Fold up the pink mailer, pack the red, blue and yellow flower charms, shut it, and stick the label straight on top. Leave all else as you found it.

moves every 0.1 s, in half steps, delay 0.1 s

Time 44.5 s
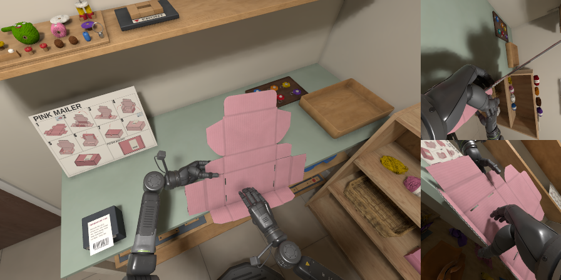C554 R528706314472567569463426556089t515494624i521598626m504598626r488599621l472599605e616685223 L499669332598495483483447417036t515479625i521427626m504427626r488427622l473425609e449664240

R497494506496502499500t501500500
R497492506
R497494506496502499500
R497496506
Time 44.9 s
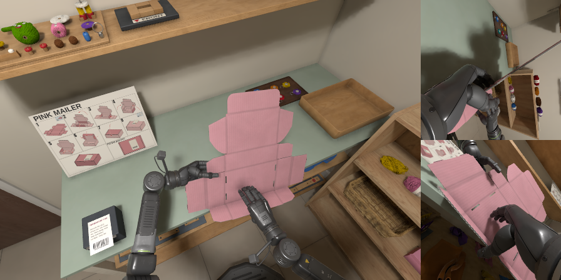C554 R528705315474569568463428559089t517494623i521598626m504598626r488599621l472599605e615685224 L499669332598495483483447417036t515479625i521428626m504427625r488427622l473425609e449664240

hold
R500498503499500499500t500501500
hold
R501500501 Li500500499
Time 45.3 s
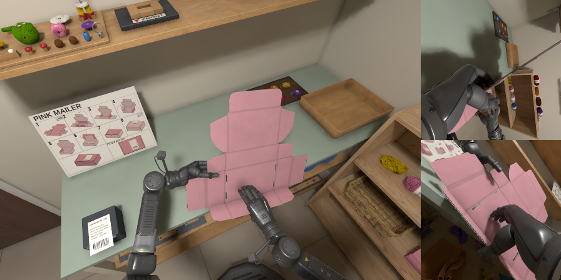C554 R528704316475570566463430561089t517494623i521598626m504598626r488599621l472599605e615685225 L499668331598495483483447417036t515479625i521428626m504427626r488427622l473425609e449664240

Li500500499
Li500499500
R497502506 Li500500501
R496506510
R496504510 Lm500501500
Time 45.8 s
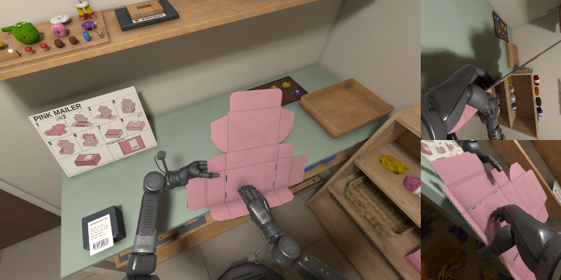C554 R527705316475571566463430561089t517494623i521598626m504598626r488599621l472599605e614685225 L499668331598495483483447417036t515479625i521427626m504427626r488427622l473425609e449664240

hold
Ri500501500
Li500501499
Lm500502499
Ri500501499m500501500 L504492507500502503500
L506478517497506509500
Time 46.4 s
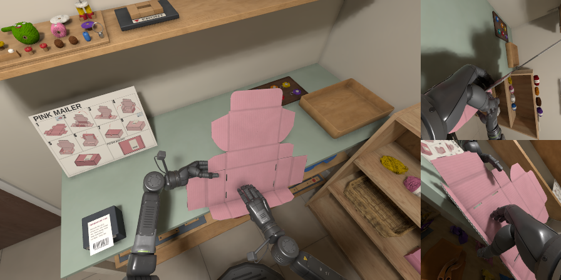C554 R527705317475570567463429560089t517494623i521598626m504598625r488599621l472599605e614685226 L499668331598495483483447417037t515479625i521428625m504427626r488427622l473425609e449664240

L511466527495508514500
Rm500502500 L516464529492510517500
L523468530492510517500
L528472529492510517500
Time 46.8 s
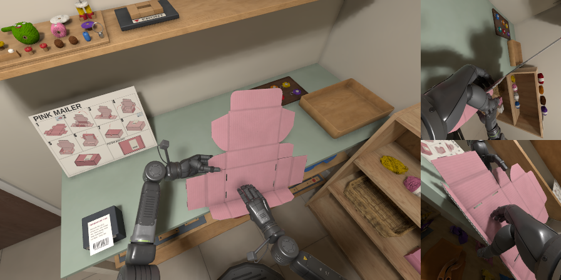C554 R527705317475570567463429560089t517494623i521598625m504598625r488599621l472599605e614685226 L501664335598503478484443420036t515479625i521428625m504428625r488427622l473425609e449658248

L533478526493510519500
L537484524493510519500
Ri500500501 L532490519495508514500i499500501m500500501
L517496511
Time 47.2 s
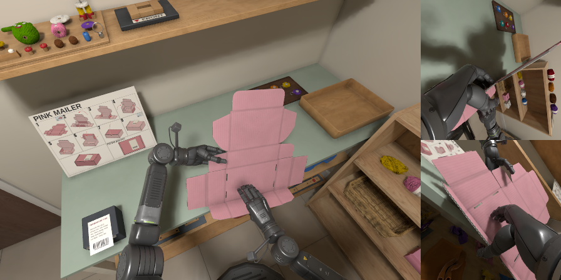C554 R527705317475570567463429560089t517494623i521599625m504598625r488599621l472599605e614685226 L507659340595514471486437424036t515479625i521428625m504428625r488427622l473425609e452650258

hold
Rm500502500 Li500501500
hold
R500500506497500497500 L500500503
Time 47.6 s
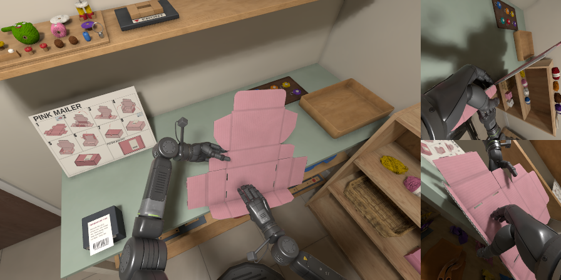C554 R527705317475570567463429560089t517494623i521598626m504598625r488599621l472599605e614685226 L509659342594516469487436425036t515479625i520427626m504427626r488427622l473425609e453648260

R499496510486500495500 L496508516503504503500i501501499
R497492511473500488500i501500499 L489518529509508505500
R496492513466500484500 L488526536512512508500m500501499
R495494514464498483500 L490530534514512508500
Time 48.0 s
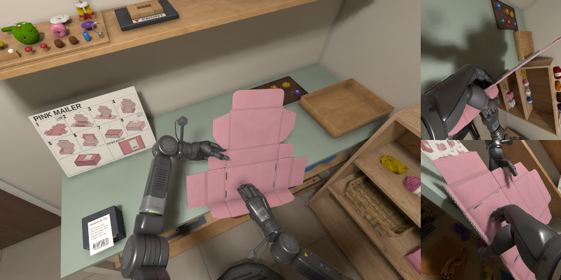C554 R527704317477576561461436566089t517494623i521597626m504598625r488599621l472599605e615685230 L508661344593519467486437423037t515479625i521427625m504427626r488427622l473425609e455646263

R495498511461498483500m500502501 L492532526514510508500
R495498511461498483500m500503501 L492534520516506507500
R495500511460500481500i501502500 L491538516517504505500i500503500
R495504511460500481500 L489538514517502505500
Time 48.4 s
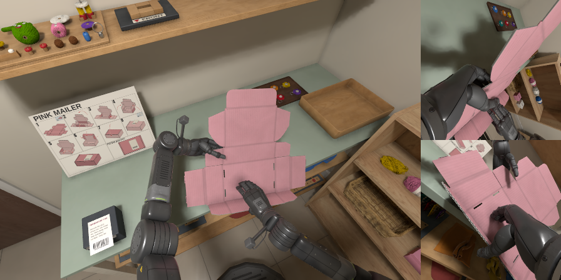C554 R527702318487591539455460580088t517494623i521597625m504597625r488599621l472599605e612685246 L506669350589528464484446417037t515479625i522425625m504428625r488427622l473425609e462640269

R493506510460498481500i501503500 L489540512519502507500i499506500
R493508510458498480500m501504501e459488566 L492542509517502505500i499508500m500500501
R492512512458498480500e461480576 L493550504516502504500i499509499
R492514512456498480500i501504500e468472583 L494554500514500502500i500512498
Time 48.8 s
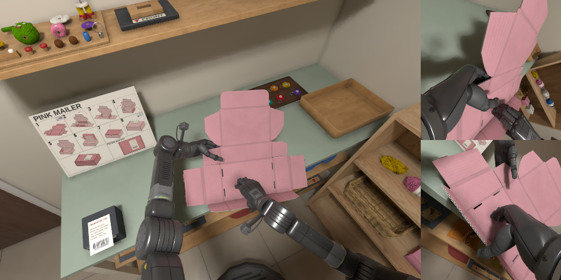C554 R526700320496599516452484586088t517494623i520597626m503597625r488599621l472599605e605682258 L503677353588536468485456412039t515479625i521421626m504428625r488427622l473425609e465640270

R493518510456498480500m501505501e471468583 L496558499513498501500i500513498
R495520509457498479500i502505499e470464579 L497558497511496500500i500515498
R496524507457500479500i502506498m502506500e471462572 L498550496513498498500i500517498
R496524504458500480500i502507498m502507500e472464562 L498536493514500500500i500518498
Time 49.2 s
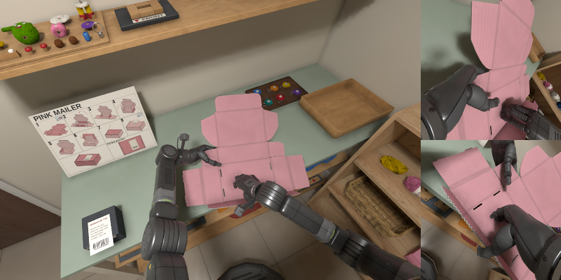C554 R526699321505600496451506587087t517494623i520595626m503596626r488599621l472599605e601678270 L502687354588539473488463408040t515479625i521420626m504428626r488427622l473425609e466642270

R500526500468498484500i502508498m502508500e480476539 L502520486523502502500i500519497
Rt501500500i502509498m501509500e488490516 L505508477530504503500i500520497
Ri502510498m501510500 L508498477523504502500i500521496
Ri502510498m501510500 Li500521496
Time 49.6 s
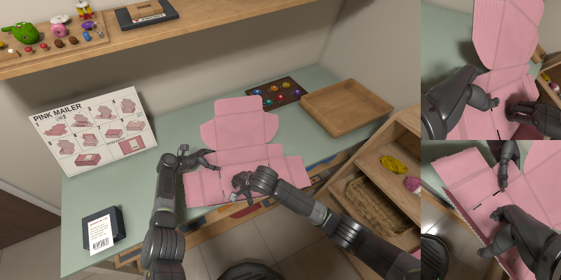C554 R525699322512597481452522585086t517494623i521595626m504596625r488599621l472599605e598672279 L501692353587544479488477403039t515479625i521422626m504428626r488427622l473425609e464650264

R503522494491500495500i502510498m501510500 Li500519495m500500499
R503522494 L501498496
Rt499501500
Li499512497
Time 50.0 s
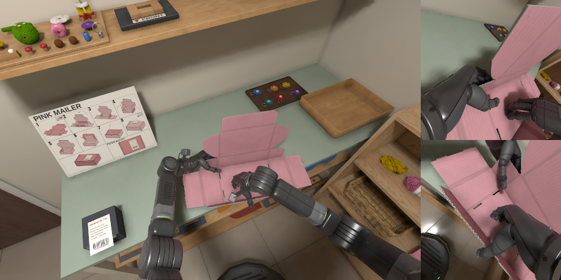C554 R525700322512597481452523585090t518494623i521598625m504598625r488599621l472599605e598672279 L502692351587545480488480403034t515479625i521431625m504428625r488427622l473425609e463653261

Ri501509498
L499500499497502506500i500511497
R501524496m500508501 L501506501492502520500i500510497
R501526496 L503512503491504530500i500510498
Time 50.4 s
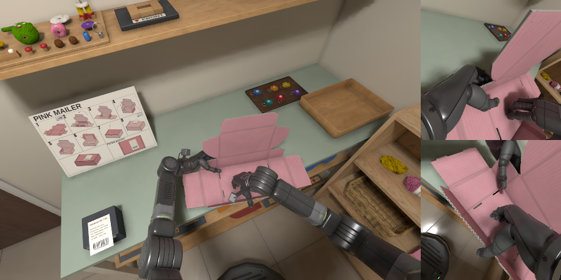C554 R525700322513597481452523585090t518494623i521598625m504599625r488599621l472599605e598672279 L502693351586546480488480403034t515479625i520431625m504428625r488427622l473425609e463652261

L503520500494508536500i500509498
R504524496m501507501 L503520494505510530500i500508498e489496497
Ri500499500 L504512487522510521500i500508498e474518472
R504518493i499494502 L504506479533510512500
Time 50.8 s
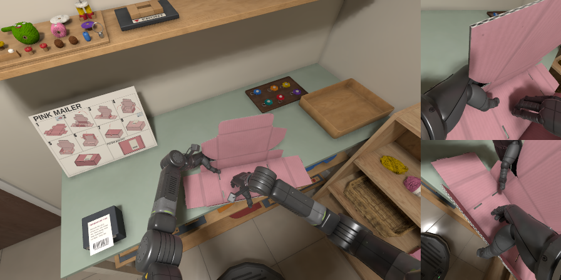C554 R525701322513597480452524585094t518494623i522606623m504599625r488599621l472599605e598673279 L501697352573563475489475404035t515479625i521431625m504428625r488427622l473425609e462650263

Ri499493502 L505502474537510510500i501508498
L506504476537510507500i501508499
L508504477538508509500i501507499
Rt499500500i500499500 L507504481530506506500
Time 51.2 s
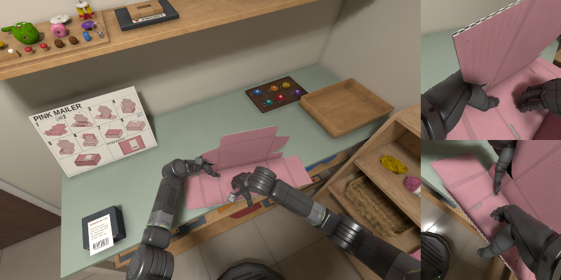C554 R525701322513597480452524584090t517494623i521599625m504598625r488599621l472599605e598673278 L501699349567573487485497401035t515479625i521430625m504428625r488427622l473425609e456657254

L505502486516504504500
hold
Li500507498
Lt500500499
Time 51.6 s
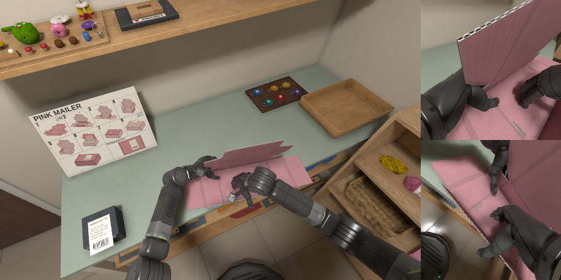C554 R525701322513597480452524584090t517494623i521598625m504598625r488599621l472599605e598673278 L501699347564577496482510402035t515479625i521429625m504428625r488427622l473425609e454660249

L504500496497502497500
L503496500484498496500i500506499
L502494504471494492500
Rm500509500 L500492508463492490500
L497494511461492488500
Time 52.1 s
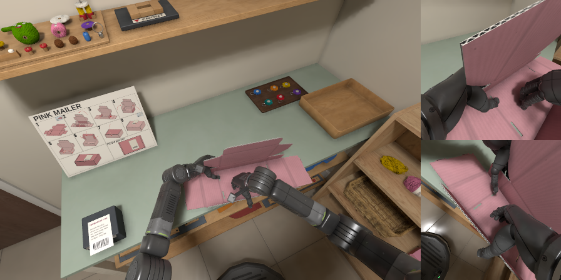C554 R525701322513597480452524584090t517494623i521598625m504598625r488599621l472599605e598673278 L501699348567573489485498401036t515479624i521428625m504428625r488427622l473425609e456657254

Rt500501500 L492494517464490488500i500506499
L485494519470488485500
L459490511483490489500
L432484499494494495500
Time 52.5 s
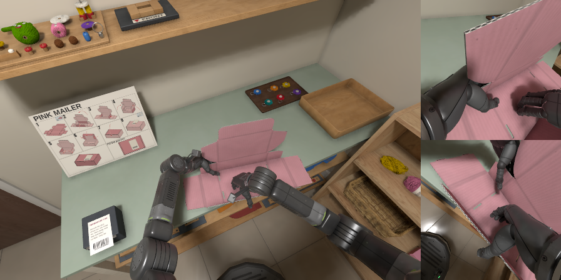C554 R525701322513597480452524584089t517494623i521598625m504599625r488599621l472599605e598673278 L500698351574564479491478403035t515479624i521429625m504428625r488427622l473425609e459652260

L416476492499496507500i500504499
L415470491498498517500
L428468495497498527500i500502500
Rm500508500 L438472496495498537500i500501500
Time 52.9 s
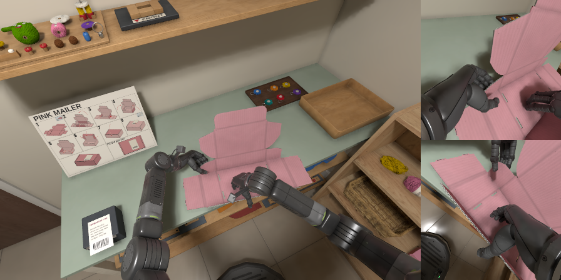C554 R525701322513597480452524584089t517494623i521598625m504599625r488599621l472599605e598673278 L485694350572566479495475403034t515479624i521431625m504428625r488427622l473425609e453648260

L450476494497496541500i499500500e456470488
L457480493497496538500i500498500
L473488494499498524500i500496500
hold
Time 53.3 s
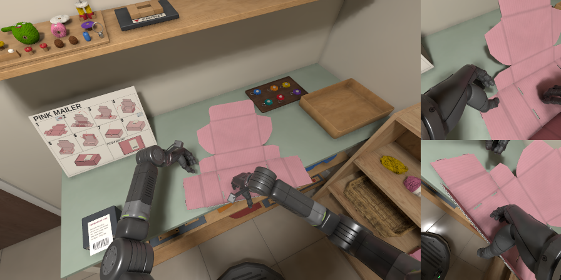C554 R525701321513597480452524584089t517494623i521598625m504599625r488599621l472599605e598673278 L472689349552583479505473404034t515479624i521431625m504428625r488427622l473425609e444642257

Rt501500500
hold
hold
R506500497t500498500i500502500m500510500r500502500l500502499 L501502496505506513500t500507500i500493500m500493500r500493500l500494500
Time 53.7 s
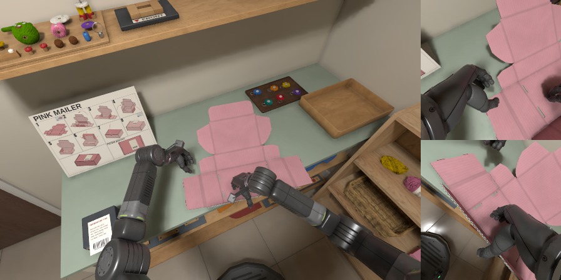C554 R525701322513597480452524584089t518494623i521598625m504599625r488599621l472599605e598673278 L472689349550584479505473404036t515479624i521428625m504428625r488427622l473425609e444642257

R506486497m500511500e502488518 L501504490511512524500t500512500i500488500m500488500r500488500l500490500
R504480498493502499500i500502500e506482525 L500504486514516529500
R507480501494506500500t498496500m500501500e506484522 L501504484514516529500
R521486504493514502500t497496500m500494500e513492510 L502504483514518529500l500497500
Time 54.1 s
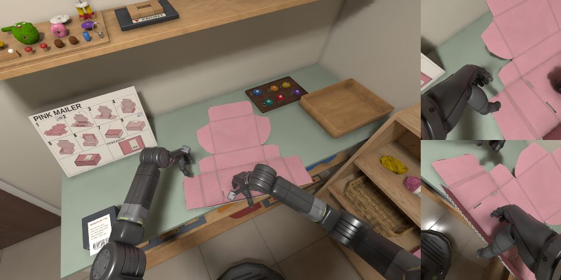C554 R526699321514596477453527584096t518492623i521601625m504609625r488601621l472601604e599671281 L471690347535592482501480402058t515489624i521417625m504417625r488416622l473415609e442642255

R540492507492520503500m500492500 L502504483515518528500
R554496510490522502500 L501506484513516527500
R563498512489524503500 L501512484512514528500
R573500516487526502500t500501500 L502522486511514524500
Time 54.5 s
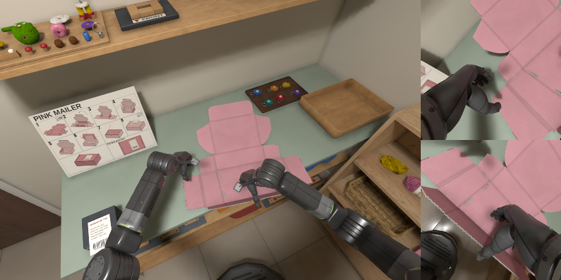C554 R533697323509595470464531588096t515488623i521601625m504601625r488601621l472601604e603670282 L470692344514598488492489401060t515491624i521416625m504416625r488416622l472413609e438643251

R574502518486528503500t500502501 L501530487509512520500
R554504513490524502500t500503501 L500536489506508514500
R528510505493516502500t500503501 L501538490505504510500
R510514501497508500500t499504501 L503538491
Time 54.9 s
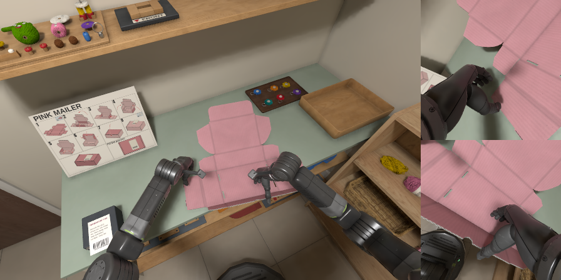C554 R545698325501592461479538590096t516490624i521601625m504601625r488601621l472601604e610671279 L469699342500600493486493401060t515491624i521416625m504416625r488416622l472413609e437645249

R503518500 L503536494
R501516499t499504501 L501522496
Rt500506502 L500508500
Rt500508502 Li500499501
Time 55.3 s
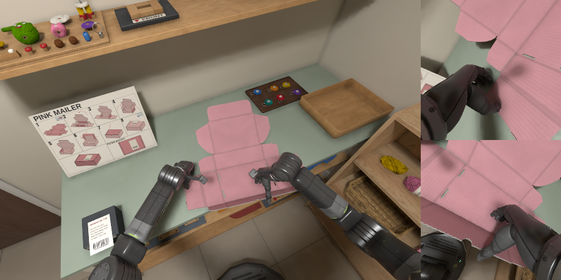C554 R546699326499592462481538591096t515488623i521601625m504599625r488601621l472601604e611671278 L470705341499600494486494401060t515491624i521416625m504416625r488416622l472413609e439648247

Rt500509502m500503501
Rt500509503i500497501m500497501r500496500l500496502 Lm500499501
Ri500496501m500496501r500493500l500494503
hold
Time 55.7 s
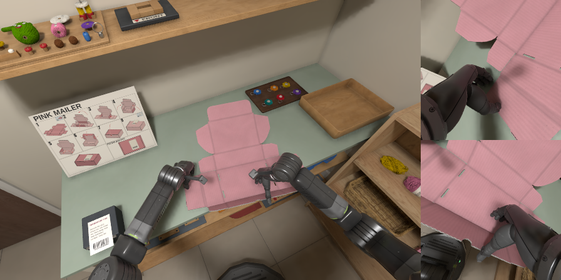C554 R546699326499592462481537591096t515486622i521599626m504599625r488597621l472598606e611671278 L470704341500600494486494401060t515491624i521417626m504416625r488416622l472413609e439648247

L503502494
L504502484i500498500
R504512496497496500500 L505502472499498501500
R506512497497490500500 L505502460499490501500m500501500
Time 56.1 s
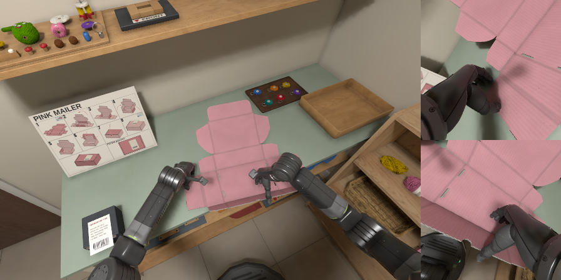C554 R546700326499592462481537591096t515486623i521597626m504597625r488594621l472595607e611671278 L470704340499600495486495401061t515491624i521415626m504415625r488416622l472413609e438648246

R507510498497484500500 L504502452499484499500
R508510497496482499500 L504502449499482499500i500502500
R510510498497482500500 L504502449497482500500i500504500m500501500
R508510500497482500500 L506502450497482500500i500505500e484504471
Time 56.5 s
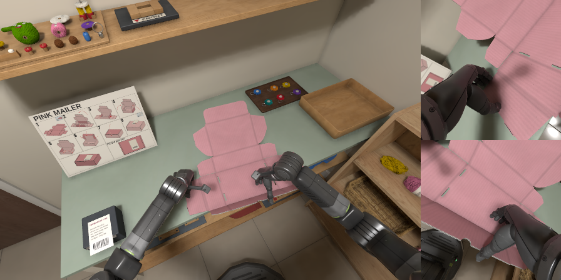C554 R547700326503592461472538588095t517486623i521596627m504596625r488594621l472595607e613671279 L471704331500600495496495400062t515491624i521412625m504415625r488416622l472413609e434650240

R509510503499480499500 L509502450497482500500
R509510503499480499500 L510502452497482500500i500506500
R507510501497484500500 L507502460497486500500
L505504477497492500500i500506500
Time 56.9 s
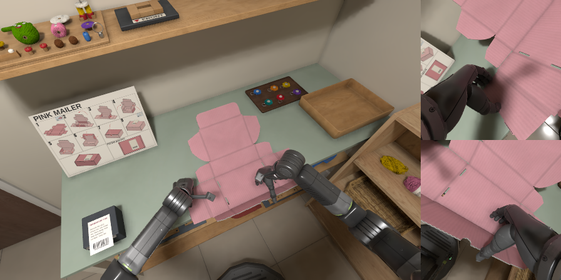C554 R549700327508592462461538584095t516486623i521596627m504595625r488594621l472595607e614669280 L472704321501600495509495401061t515491624i521413625m504416625r488416622l472413609e431652234

Li500506500
Li500506500
L501502499i500507500
L499500501496500499500
L492488517490496488500
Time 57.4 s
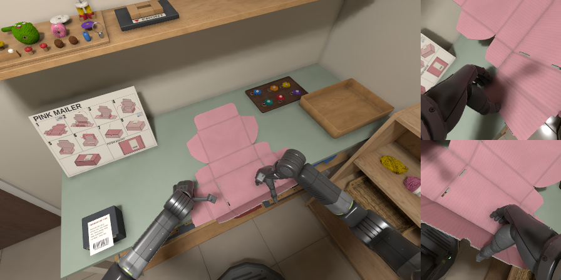C554 R549700327509592462459538583095t516486623i521596627m504595625r488594621l472595607e615669280 L472704320501600495511495401061t515491624i521414625m504416625r488416622l472413609e431652232

L485474536481490476500i500507500
L484472549478486468500i500503500
L490480554478486468500i500497500
L493492554478488468500i500495500
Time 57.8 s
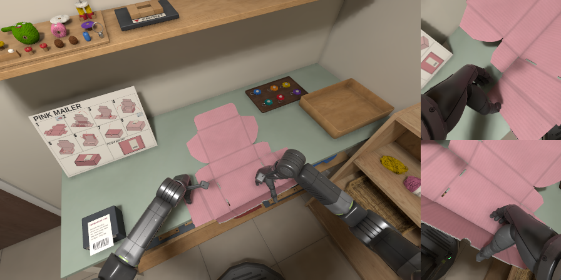C554 R549700327509592462459538583095t516486623i521596627m504595625r488594621l472595607e615669280 L471701325515598485515483403057t515491624i521421625m504416625r488416622l472413609e432650238

L503496552481488471500
L524500542487492479500
L545502526
L551488496499498499500
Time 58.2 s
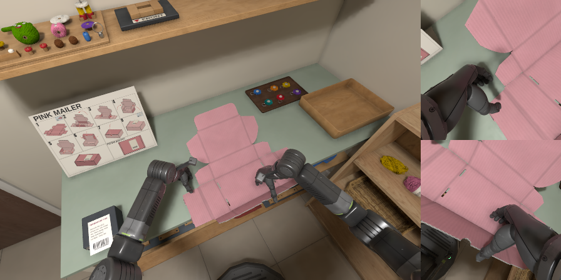C554 R549700327509592462459538583094t516486622i521596627m504595625r488594621l472595607e615669280 L472700335535590474517466407060t515491624i521416625m504416625r488416622l472413609e440648248

L546468469
L543452458
L550450465
L561454488e506488517
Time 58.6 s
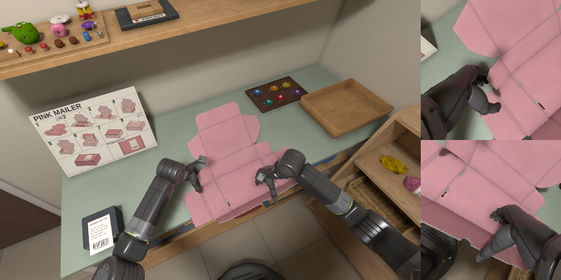C554 R549700327509592462459538583094t516486623i521596627m504595625r488594621l472595607e615669280 L482695331536589474518466408060t515491624i521415625m504416625r488416622l472413609e439649248

L570462514
Ri500501500 L570474536
L563488544500502500500
L540490524510502504500
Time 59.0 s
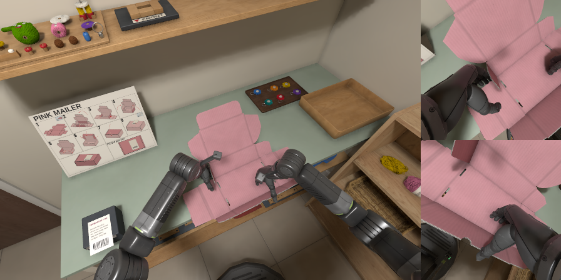C554 R549700327508592462459538583093t516487623i521596627m504595625r488594621l472595607e615669280 L494687332536589474518465408060t515491624i521416625m504416625r488416622l472413609e444647253

L511486491519504509500
L480472448526504513500
L467458419530506515500
L473460409534506516500
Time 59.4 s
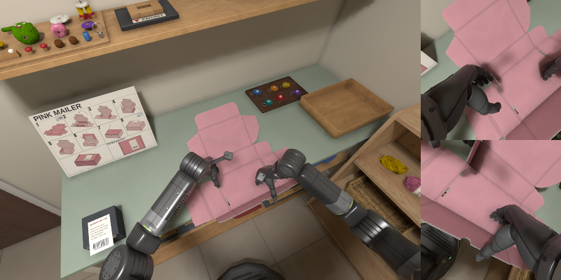C554 R549700327508592462459538583094t517487623i521596627m504595625r488594621l472595607e615669280 L498684332530594483518477404060t515491624i521416625m504416625r488416622l472413609e443648252

L492474415533506517500
L515492423534508519500
L529504428534508519500
L536514433534508519500e494528451
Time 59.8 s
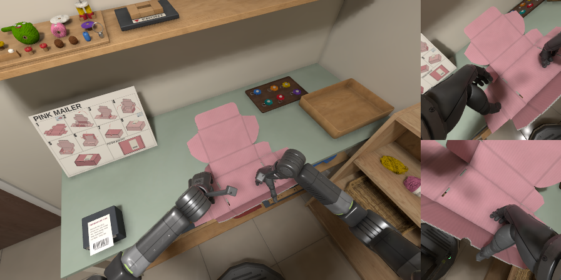C554 R549700327509592462459538583094t516487623i521596627m504595625r488594621l472595607e615669280 L495679315518598506515503401060t515491624i521416625m504416625r488416622l472413609e432650237

L538518437534506519500e503532453
L534522444536506517500e509538450
L530528451534506516500e513540449
L522538468532506516500e513534452
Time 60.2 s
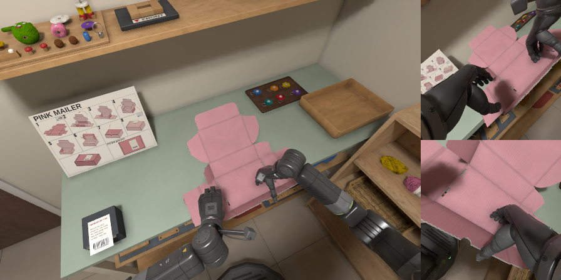C554 R549700327509592462459538583094t516487623i521596627m504595625r488594621l472595607e615669280 L501682303507595530508529405060t515491624i521416625m504416625r488415622l472413609e432656226

L514546485526506513500
L502562504516504509500
L491568521
L483536544
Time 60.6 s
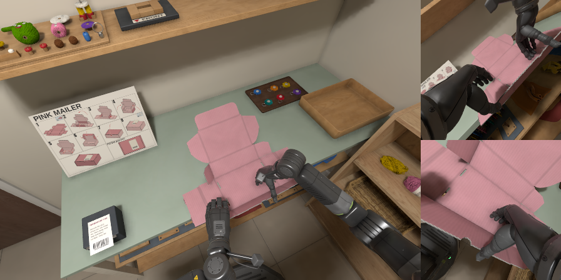C554 R549700327509592462459538583094t516487623i521597627m504595625r488594621l472595607e615669280 L504693300499588547501547412060t515491624i521416625m504416625r488415622l472413609e435663217

L478492561e492484534
L485468574e497480552
L501466575e510486559
L527466564t500498501
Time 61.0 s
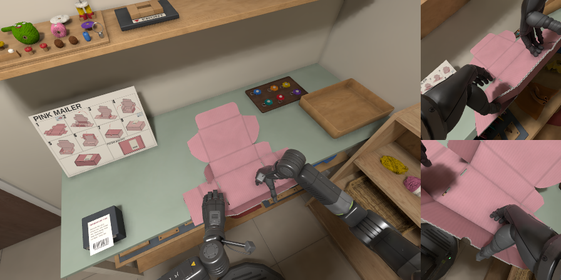C554 R549700327509592462459538583094t517487623i521597627m504595625r488594621l472595607e615669280 L501693310499588547501547412061t515492624i521416625m504416625r488415622l472413609e434661223

L551468551
Rt498509502i500499500 L570476533
L573482516t502498500
Rt498510502 L534474485e517504516
